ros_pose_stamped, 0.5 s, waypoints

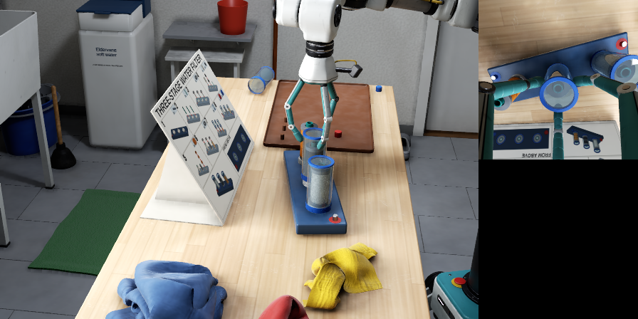R 598 70 968, -1 0 -100, 80 60 -1, 50, tips 0 -31 199, 28 17 199, -27 16 199. Base. Camera 1021 1438 1642, -16 -88 -46, -98 18 0
pose: {position: {x: 0.5977, y: 0.0697, z: 0.9681}, orientation: {x: -0.449, y: -0.893, z: 0.003, w: 0.002}}
gripper: {position: 0.0501}
thumb: {thumb_x: 0.0000, thumb_y: -0.0311, thumb_z: 0.1989}
index: {index_x: 0.0276, index_y: 0.0166, index_z: 0.1993}
middle: {middle_x: -0.0269, middle_y: 0.0155, middle_z: 0.1994}
base: {forward: 0.0000, left: 0.0000, turn_left: 0.000}

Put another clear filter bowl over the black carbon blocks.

pose: {position: {x: 0.5976, y: 0.0694, z: 0.9597}, orientation: {x: -0.449, y: -0.893, z: 0.003, w: 0.002}}
gripper: {position: 0.0354}
thumb: {thumb_x: 0.0000, thumb_y: -0.0175, thumb_z: 0.1957}
index: {index_x: 0.0098, index_y: 0.0056, index_z: 0.1943}
middle: {middle_x: -0.0097, middle_y: 0.0039, middle_z: 0.1944}
base: {forward: -0.0001, left: -0.0001, turn_left: 0.000}
